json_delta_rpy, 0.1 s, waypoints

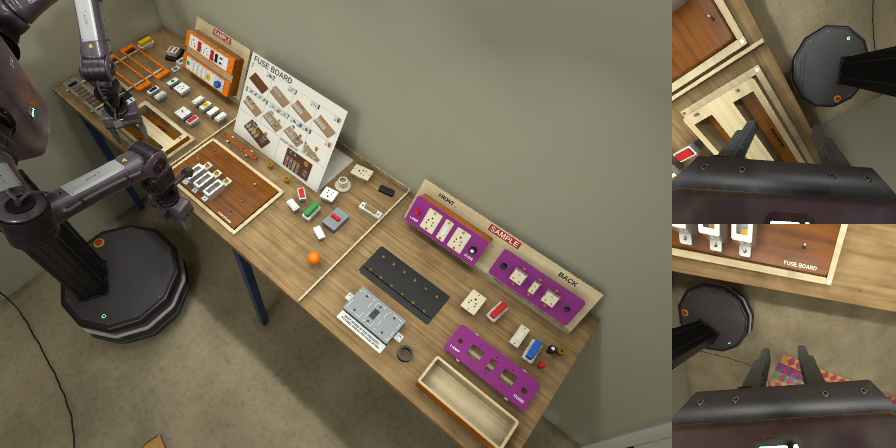R 423 -339 132, 0 1 -100, 71 -71 0, 37. L 309 83 94, 0 0 -100, -100 6 0, 77. Base. Camera 623 -1165 1270, 17 51 -85, 95 -31 0

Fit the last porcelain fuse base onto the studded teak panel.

{"right": {"position": {"x": 0.0, "y": 0.2, "z": 0.2}, "rotation": {"roll": -0.2, "pitch": 0.2, "yaw": -0.2}}, "left": {"position": {"x": 21.6, "y": 74.6, "z": 0.0}, "rotation": {"roll": 0.0, "pitch": 0.1, "yaw": 48.7}}, "base": {"forward": -0.1, "left": -1.0, "turn_left": 0.0}}
